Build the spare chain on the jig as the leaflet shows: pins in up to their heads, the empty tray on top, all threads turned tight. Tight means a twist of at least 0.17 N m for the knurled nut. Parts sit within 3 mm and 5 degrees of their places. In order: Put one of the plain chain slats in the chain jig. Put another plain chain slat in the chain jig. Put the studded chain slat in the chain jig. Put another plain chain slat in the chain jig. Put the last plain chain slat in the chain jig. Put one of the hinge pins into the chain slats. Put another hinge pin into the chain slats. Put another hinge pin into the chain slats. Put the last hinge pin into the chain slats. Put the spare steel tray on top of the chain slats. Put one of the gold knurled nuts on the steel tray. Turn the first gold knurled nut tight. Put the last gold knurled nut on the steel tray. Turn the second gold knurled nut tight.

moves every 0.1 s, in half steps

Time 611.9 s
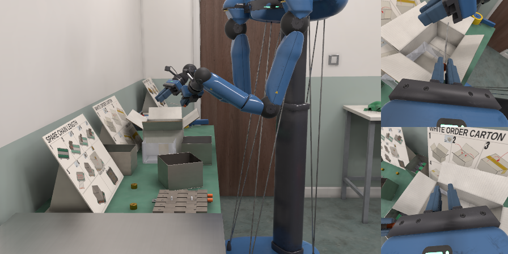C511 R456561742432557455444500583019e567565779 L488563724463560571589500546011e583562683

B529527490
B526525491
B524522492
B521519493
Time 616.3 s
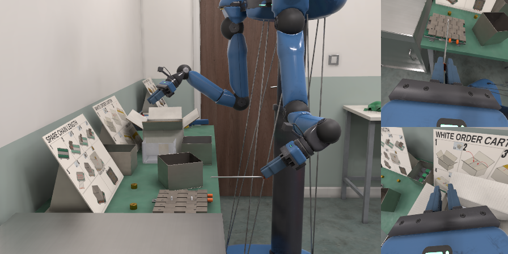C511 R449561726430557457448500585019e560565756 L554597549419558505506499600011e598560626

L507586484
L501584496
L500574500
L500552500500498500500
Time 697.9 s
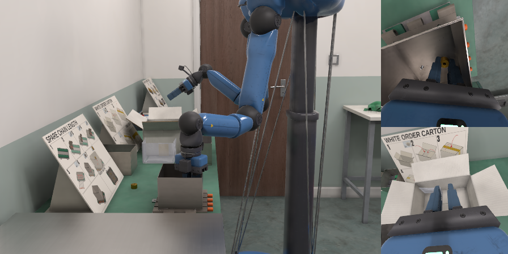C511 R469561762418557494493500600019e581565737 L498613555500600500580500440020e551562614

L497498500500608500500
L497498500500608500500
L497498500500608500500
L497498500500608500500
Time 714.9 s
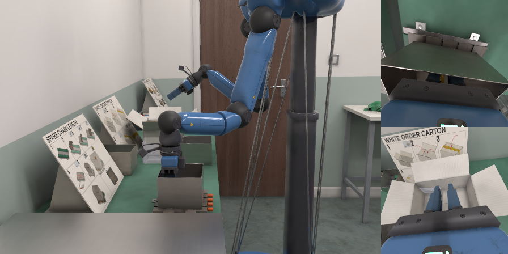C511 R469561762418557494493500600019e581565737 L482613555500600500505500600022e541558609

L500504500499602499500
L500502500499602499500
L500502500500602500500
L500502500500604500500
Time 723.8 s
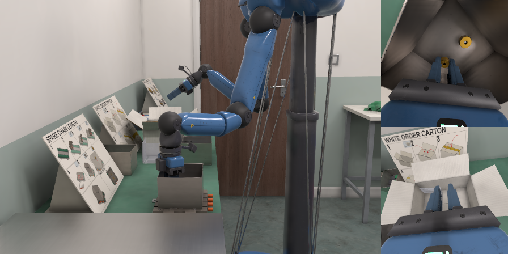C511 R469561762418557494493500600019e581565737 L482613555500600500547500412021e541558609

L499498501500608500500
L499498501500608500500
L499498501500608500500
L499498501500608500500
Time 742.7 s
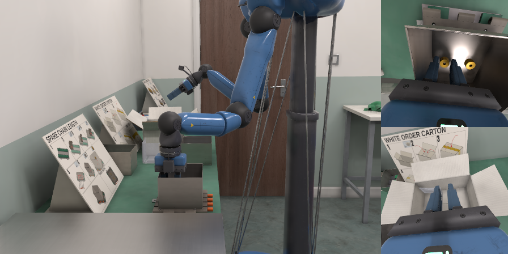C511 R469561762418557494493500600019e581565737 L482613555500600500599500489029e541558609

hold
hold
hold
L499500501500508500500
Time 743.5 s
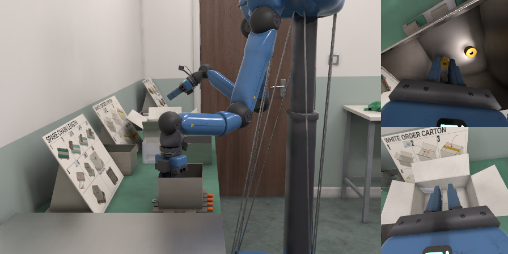C511 R469561762418557494493500600019e581565737 L482613555500600500580500440022e541558609

L499500501500606500500
L499500501500606500500
L499500501500606500500
L499498501500608500500
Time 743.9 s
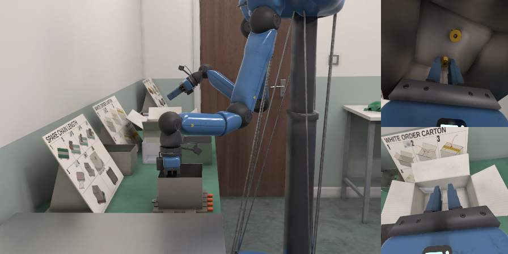C511 R469561762418557494493500600019e581565737 L482613555500600500512500401022e541558609

L499498501500608500500
L497498503500606500500
L497498503500606500500
L497498503500606500500
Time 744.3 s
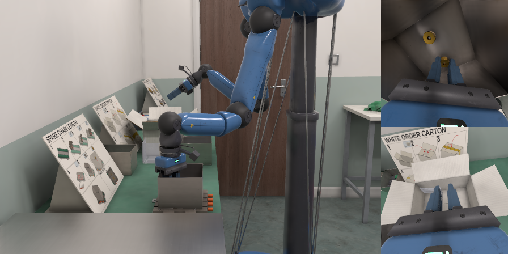C511 R469561762418557494493500600019e581565737 L482613555500600500436500423022e541558609

L499498501500606500500
L499498501500606500500
L499498501500606500500
L499498501500606500500
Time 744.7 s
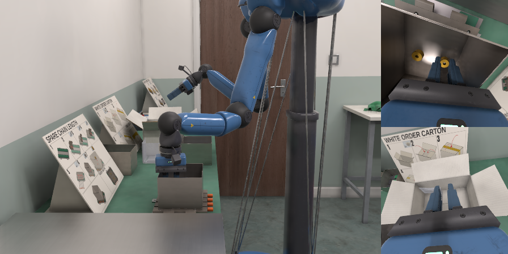C511 R469561762418557494493500600019e581565737 L482613555500600500400500504022e541558609

L499498501500606500500
L499498501500598500500
L499498501500560500500
L499498501500520500500
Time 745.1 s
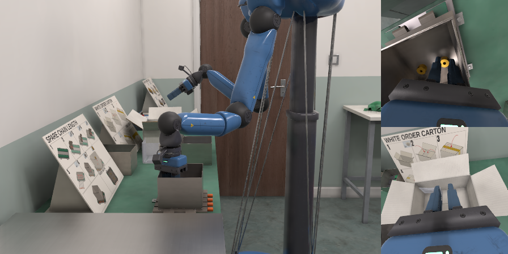C511 R469561762418557494493500600019e581565737 L482613555500600500417500556021e541558609

hold
hold
L499498501500502500510
L499498501500502500509
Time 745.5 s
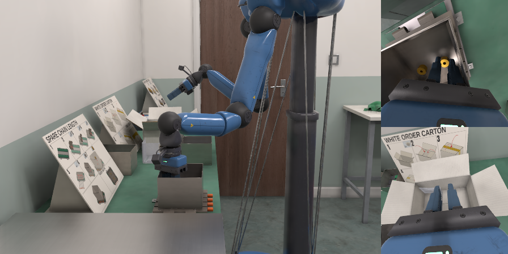C511 R469561762418557494493500600019e581565737 L482613555500600500419500558020e541558609

hold
hold
hold
hold
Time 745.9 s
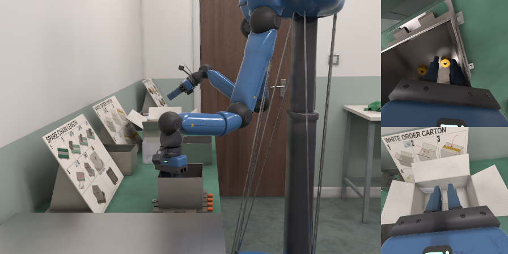C511 R469561762418557494492500600019e581565736 L482613555500600500419500558029e541558609

L497498500500474500500
L496498502500430500500
L496498499499400501500
L494500497500392500500
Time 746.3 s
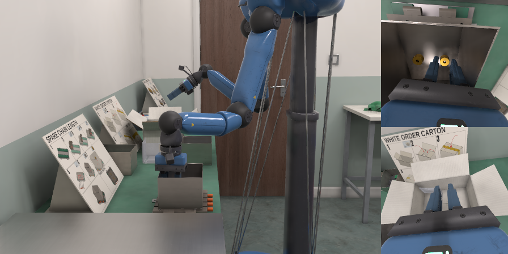C511 R469561763418557494493500600019e581565737 L482613556499600500400499507029e541558609

L497502497501392499500
L500500497500392500500
L496498496499416501472
L496500496499460499500
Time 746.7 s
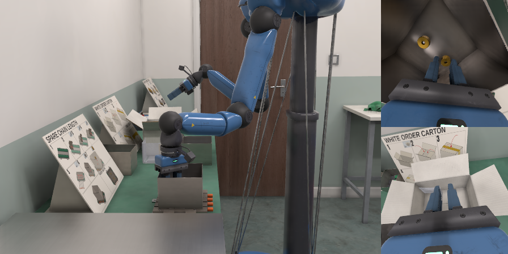C511 R469561763418557494493500600019e581565737 L482613556499600500418499443029e541558610

hold
hold
hold
hold
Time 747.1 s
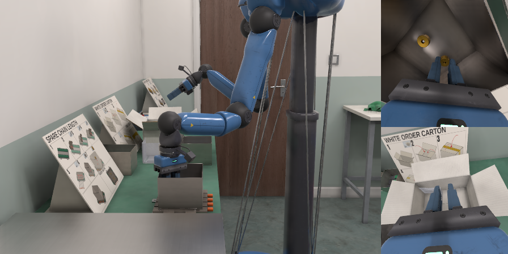C511 R469561762418557494493500600019e581565736 L482613556500600500419500442022e541558609

L501500499500524500500
L501500499500568500500
L501500499500598500500
L500500500500608500500
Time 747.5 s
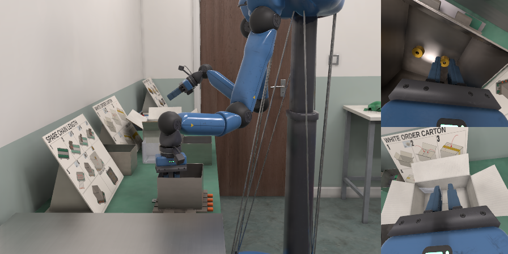C511 R469561762418557494493500600019e581565737 L482613555500600500400500493021e541558609

L500500500500606500500
L500500500500608500500
L500500500500586500500
L499500501500542500500
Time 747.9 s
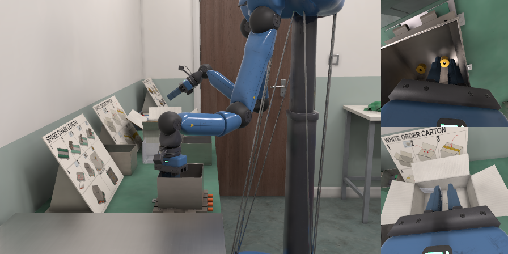C511 R469561762418557494493500600019e581565737 L482613555500600500417500556022e541558609

L499500501500512500500
hold
hold
L499500501500502500510
L499500501500502500507
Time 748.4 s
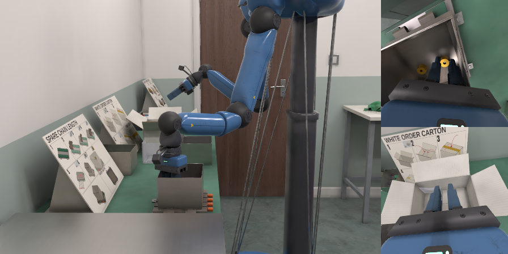C511 R469561762418557494493500600019e581565737 L482613555500600500418500557022e541558609

hold
hold
L496494502
L497486500
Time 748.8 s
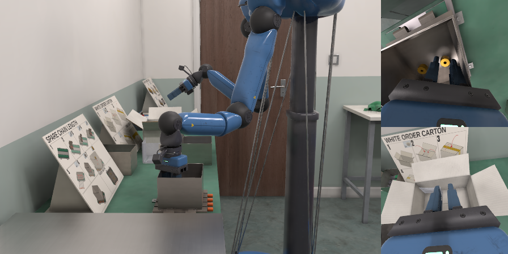C511 R469561762418557494493500600019e581565737 L482613555500600500419500558028e541558609

L497466500
L496444502
L497428500
L496418499499500501500
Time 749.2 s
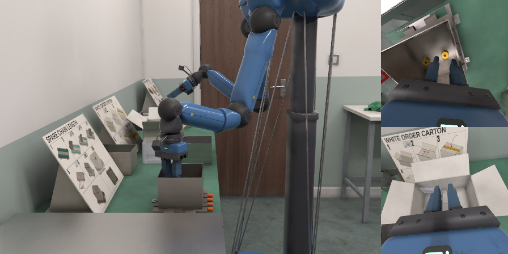C511 R469561762418557494493500600019e581565737 L482600556500600500419500558028e540558609

L497414500495498506500
L502420504488498513500
L507434507482500519500
L510446510480500522500
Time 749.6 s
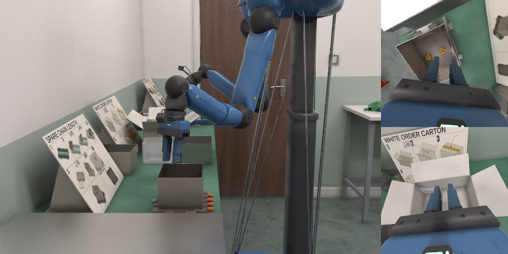C511 R468561762418557494493500600019e581565737 L482584556488599489419497559029e543559611

L512460508482498522500
L509474505488498516500
L503486503492500509500
hold
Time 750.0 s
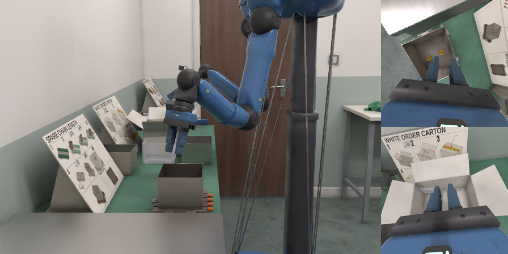C511 R469561762418557494493500600019e581565737 L484579558478595480419494559029e548562616

hold
hold
hold
hold
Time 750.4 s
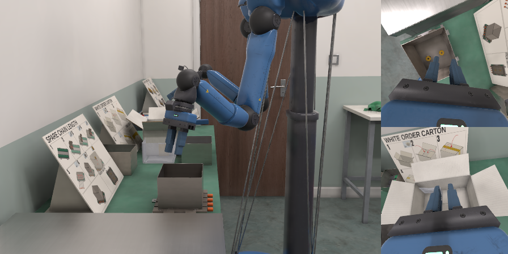C511 R469561762418557494493500600019e581565737 L484579557478596480419494559029e548562616

hold
hold
hold
hold
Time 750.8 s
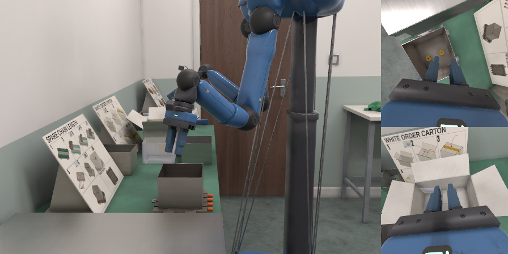C511 R469561762418557494493500600019e581565737 L484579557478596480419494559029e548562616

hold
hold
hold
hold
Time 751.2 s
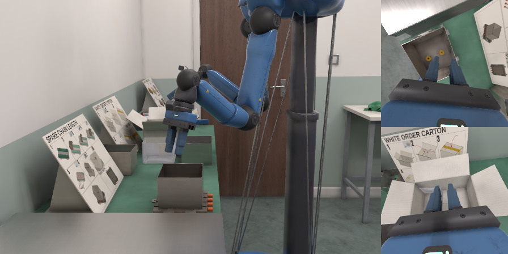C511 R469561762418557494493500600019e581565737 L484579557478596480419494559029e548562616

done
